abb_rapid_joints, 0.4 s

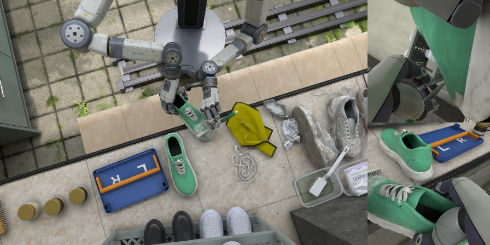R joints 81 30 -98 118 31 -84 138, 545 -30 41, 28 42 -87, 83 -55 0, 58, tips 15 12 125, 21 85 126, 4 85 125, -13 83 121, -27 83 109. L joints 16 12 -40 104 -73 -49 44, 624 110 78, 84 45 -29, -48 38 -79, 6, tips 16 -34 124, 24 -57 126, 6 -54 124, -10 -43 56, -22 -42 51. Torso joints 515. Base. Camera 752 -11 1066, -13 0 -99, -5 100 0
T_ROB_R: MoveAbsJ [81.1,30.4,-97.7,117.7,30.9,-84.0,138.1], vmax, fine, tool0;
T_ROB_R: g_MoveTo 57.5;
T_ROB_R: Set_thumb [15.2,12.3,124.6];
T_ROB_R: Set_index [20.7,85.1,125.7];
T_ROB_R: Set_middle [3.8,84.6,125.2];
T_ROB_R: Set_ring [-13.2,82.8,121.4];
T_ROB_R: Set_little [-27.1,82.6,109.1];
T_ROB_L: MoveAbsJ [16.0,12.1,-39.7,104.3,-72.7,-49.4,44.3], vmax, fine, tool0;
T_ROB_L: g_MoveTo 6.4;
T_ROB_L: Set_thumb [16.2,-33.8,124.4];
T_ROB_L: Set_index [23.9,-57.0,125.8];
T_ROB_L: Set_middle [5.8,-53.5,124.1];
T_ROB_L: Set_ring [-10.2,-43.3,56.4];
T_ROB_L: Set_little [-21.6,-41.7,51.5];
Set_torso [515.4];
Set_base [0.0,0.0,0.0];

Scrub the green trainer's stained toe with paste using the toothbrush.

T_ROB_R: MoveAbsJ [81.1,30.5,-97.8,117.6,30.8,-83.8,138.0], vmax, fine, tool0;
T_ROB_R: g_MoveTo 42.4;
T_ROB_R: Set_thumb [15.0,40.4,119.3];
T_ROB_R: Set_index [20.9,70.7,124.8];
T_ROB_R: Set_middle [3.9,75.6,124.2];
T_ROB_R: Set_ring [-12.5,78.5,121.6];
T_ROB_R: Set_little [-27.2,82.5,109.1];
T_ROB_L: MoveAbsJ [9.6,17.2,-39.9,103.5,-91.8,-53.3,75.3], vmax, fine, tool0;
T_ROB_L: g_MoveTo 0.0;
T_ROB_L: Set_thumb [14.4,-47.6,120.0];
T_ROB_L: Set_index [21.7,-46.7,121.8];
T_ROB_L: Set_middle [5.7,-50.2,122.3];
T_ROB_L: Set_ring [-10.3,-42.9,56.1];
T_ROB_L: Set_little [-21.6,-41.7,50.5];
Set_base [0.1,0.0,0.0];
